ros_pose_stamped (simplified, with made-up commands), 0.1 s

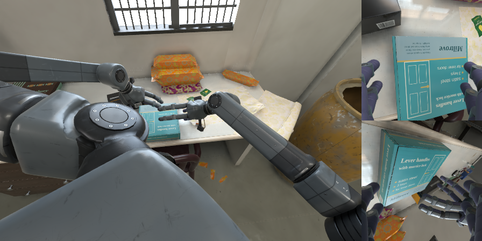R 344 473 903, -45 70 -56, -81 -5 59, 151, tips 22 -87 176, 22 87 176, -22 87 176, -22 -87 176. L 252 616 877, 35 8 -93, 82 -52 26, 151, tips 22 88 176, 22 -88 176, -22 -88 176, -22 88 176. Camera 94 63 1429, 37 53 -77, 82 -57 0
right_pose: {position: {x: 0.3437, y: 0.4730, z: 0.9033}, orientation: {x: -0.554, y: 0.688, z: 0.465, w: 0.050}}
right_gripper: {position: 0.1513}
right_thumb: {thumb_x: 0.0221, thumb_y: -0.0875, thumb_z: 0.1760}
right_index: {index_x: 0.0221, index_y: 0.0873, index_z: 0.1760}
right_middle: {middle_x: -0.0221, middle_y: 0.0873, middle_z: 0.1760}
right_ring: {ring_x: -0.0221, ring_y: -0.0873, ring_z: 0.1760}
left_pose: {position: {x: 0.2515, y: 0.6159, z: 0.8774}, orientation: {x: 0.853, y: 0.490, z: 0.173, w: 0.053}}
left_gripper: {position: 0.1513}
left_thumb: {thumb_x: 0.0221, thumb_y: 0.0875, thumb_z: 0.1760}
left_index: {index_x: 0.0221, index_y: -0.0876, index_z: 0.1759}
left_middle: {middle_x: -0.0221, middle_y: -0.0878, middle_z: 0.1760}
left_ring: {ring_x: -0.0221, ring_y: 0.0881, ring_z: 0.1762}

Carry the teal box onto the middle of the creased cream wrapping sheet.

right_pose: {position: {x: 0.3429, y: 0.4739, z: 0.8981}, orientation: {x: -0.554, y: 0.688, z: 0.465, w: 0.050}}
right_thumb: {thumb_x: 0.0221, thumb_y: -0.0874, thumb_z: 0.1760}
right_index: {index_x: 0.0221, index_y: 0.0872, index_z: 0.1761}
right_middle: {middle_x: -0.0221, middle_y: 0.0872, middle_z: 0.1761}
right_ring: {ring_x: -0.0221, ring_y: -0.0872, ring_z: 0.1761}
left_pose: {position: {x: 0.2515, y: 0.6163, z: 0.8721}, orientation: {x: 0.853, y: 0.490, z: 0.173, w: 0.052}}
left_thumb: {thumb_x: 0.0221, thumb_y: 0.0876, thumb_z: 0.1759}
left_middle: {middle_x: -0.0221, middle_y: -0.0877, middle_z: 0.1761}
left_ring: {ring_x: -0.0221, ring_y: 0.0882, ring_z: 0.1762}
